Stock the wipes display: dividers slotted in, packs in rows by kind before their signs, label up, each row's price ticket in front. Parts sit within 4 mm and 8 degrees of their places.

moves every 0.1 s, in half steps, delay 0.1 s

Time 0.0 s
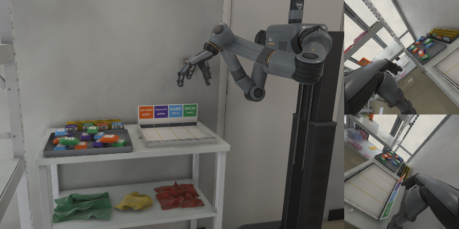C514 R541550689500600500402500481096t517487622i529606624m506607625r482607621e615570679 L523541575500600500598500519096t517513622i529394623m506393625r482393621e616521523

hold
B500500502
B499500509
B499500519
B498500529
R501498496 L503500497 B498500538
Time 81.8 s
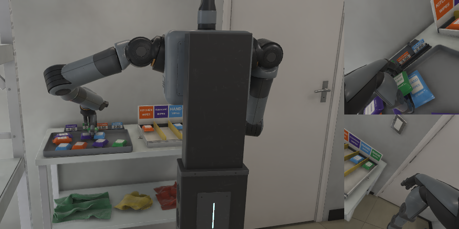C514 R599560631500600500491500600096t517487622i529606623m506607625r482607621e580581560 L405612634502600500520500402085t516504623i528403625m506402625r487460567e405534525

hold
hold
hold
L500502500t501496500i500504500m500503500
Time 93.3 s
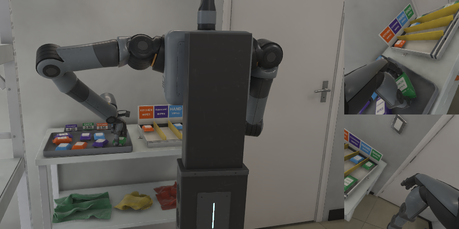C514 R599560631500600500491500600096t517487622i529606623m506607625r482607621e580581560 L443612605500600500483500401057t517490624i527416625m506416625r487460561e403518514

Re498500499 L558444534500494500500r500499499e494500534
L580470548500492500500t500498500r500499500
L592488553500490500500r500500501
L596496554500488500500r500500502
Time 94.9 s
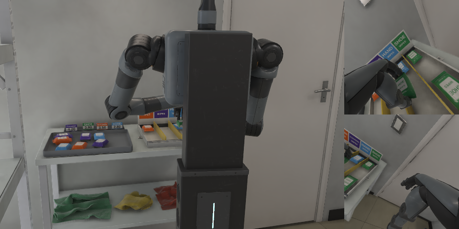C514 R599560631500600500491500600096t517487622i529606623m506607625r482607621e580581560 L520603648499600499516499401058t517491624i527417625m506417625r487459565e447567570

L583502548501492498500t500498500e584488549
L571506540
L547512528
L525516514
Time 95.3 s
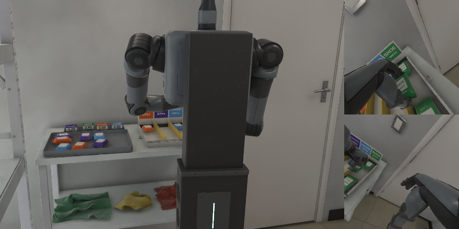C514 R600560631500600500491500600096t517487622i529606623m506607625r482607621e580581560 L537603657500600499521499402058t517491624i527417625m506417625r487459565e465565581

L509510505
hold
hold
hold
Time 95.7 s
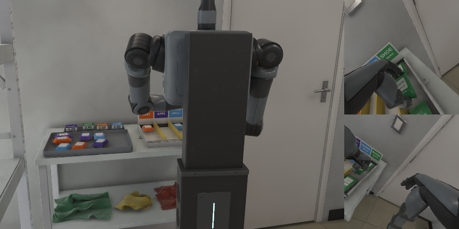C514 R599560631500600500491500600096t517487622i529606623m506607625r482607621e580581560 L539605658500600500521500402058t517491624i527417625m506417625r487459565e469564582

hold
L500520500500498500500
L498538499
L497542500
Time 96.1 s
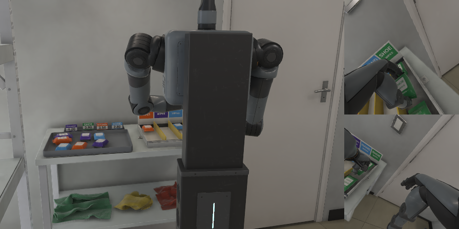C514 R599560631500600500491500600096t517487622i529606623m506607625r482607621e580581560 L539610658500600500521500402058t517491624i527417625m506417625r487459565e469565581

L497534503
L498528506
L498522509
L498512506
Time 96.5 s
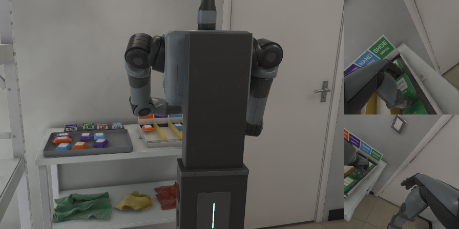C514 R599560631500600500491500600096t517487622i529606623m506607625r482607621e580581560 L539615659500600500521500402058t517491624i527417625m506417625r487459565e470566580

hold
hold
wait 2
L500502500t500499500i500499500m500500499
Lt500503500i500495500m500495500r500500501
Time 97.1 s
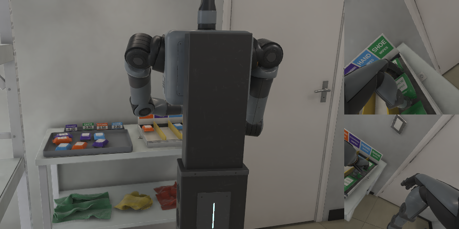C514 R599560631500600500491500600096t517487622i529606623m506607625r482607621e580581560 L538616660500600500521500402058t517491624i527417625m506417625r487459565e471566580

Lt500508500i501491500m500490500
L500500497t500508500i501491500m500490500r500500501
L501500496t500507500m500491500
L501500496t500503500m500494500
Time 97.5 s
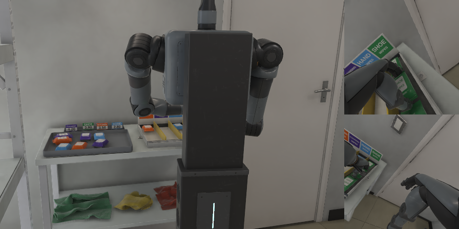C514 R599560631500600500491500600096t517487622i529606623m506607625r482607621e580581560 L539617659500600500521500402075t517499624i528408625m506408625r487459566e471566580

L501500496
L500496497
L500482500
L498464499m500501500e491492511
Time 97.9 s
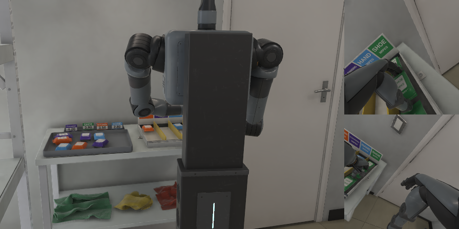C514 R599560631500600500491500600096t517487622i529606623m506607625r482607621e580581560 L539616659500600500521500402080t517501624i528406625m506404625r487459566e470566580

L487444494m500502500
L471436485
L441452473
L415474461
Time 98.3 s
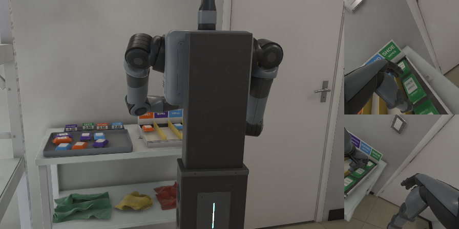C514 R600560631500600500491500600096t517487622i529606623m506607625r482607621e580581560 L534604657501600500521500402079t517501624i528406625m506405625r487459566e466565581

L402490455e413510451
L400498454e412502446
L402502455e415498440
L403502453e419494435
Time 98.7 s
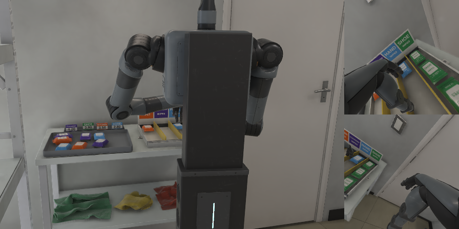C514 R599560631500600500491500600096t517487622i529606623m506607625r482607621e580581560 L513602647501600500521500402079t517501624i528406625m506405625r487459566e448567571

L403500453499500502500e421488432
L404500455e424478429
L402500455e426470426
L402500455e429462423
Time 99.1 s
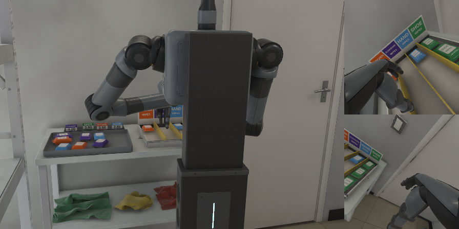C514 R599560631500600500491500600096t517487622i529606623m506607625r482607621e580581560 L492602638500600500521500402079t517501624i528406625m506405625r487459566e431564556

L404500455e433454421
L404500455
L402500455
L402500455
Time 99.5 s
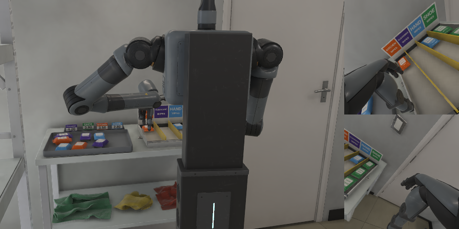C514 R599560631500600500491500600096t517487622i529606623m506607625r482607621e580581560 L471602628500600500521500402079t517501624i528406625m506405625r487459566e416554539

L403500456
L404502455e462404433
L404500455
L402500455
